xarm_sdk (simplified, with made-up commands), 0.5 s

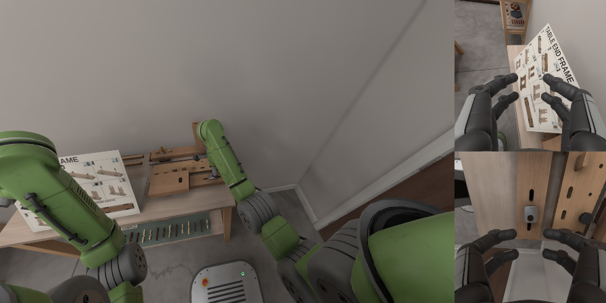R 526 -41 948, 0 -7 -100, 99 10 0, 37, tips 19 -27 131, 18 27 130, -18 27 130, -18 -27 130. L 393 461 1190, 30 67 -68, 95 -24 18, 40, tips 19 28 147, 18 -28 146, -18 -28 147, -18 28 147. Base. Camera 109 -12 1557, 65 -11 -75, -17 -98 0
right.set_servo_cartesian([525.6, -40.7, 948.0, -179.8, 3.9, 95.9])
right.set_gripper_position(252)
right.move_thumb(18.5, -26.7, 130.8)
right.move_index(18.4, 26.8, 130.4)
right.move_middle(-18.4, 26.9, 130.2)
right.move_ring(-18.4, -26.9, 130.2)
left.set_servo_cartesian([393.0, 461.3, 1190.4, 164.8, -45.3, 86.9])
left.set_gripper_position(271)
left.move_thumb(18.6, 28.0, 146.8)
left.move_index(18.4, -28.3, 146.2)
left.move_middle(-18.4, -28.0, 146.6)
left.move_ring(-18.4, 28.0, 146.5)
base.move(0.0, 0.0, 0.0)

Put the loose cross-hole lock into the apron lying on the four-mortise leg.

right.set_servo_cartesian([526.2, -41.7, 941.4, -179.9, 3.8, 96.0])
right.set_gripper_position(253)
right.move_thumb(18.5, -26.4, 130.5)
right.move_index(18.4, 26.8, 130.6)
right.move_middle(-18.4, 26.9, 130.7)
right.move_ring(-18.4, -27.1, 130.8)
left.set_servo_cartesian([392.4, 461.4, 1190.3, 165.1, -45.2, 86.8])
left.move_thumb(18.6, 28.1, 146.9)
left.move_index(18.4, -28.2, 146.2)
left.move_middle(-18.4, -28.3, 146.8)
left.move_ring(-18.4, 28.5, 146.3)
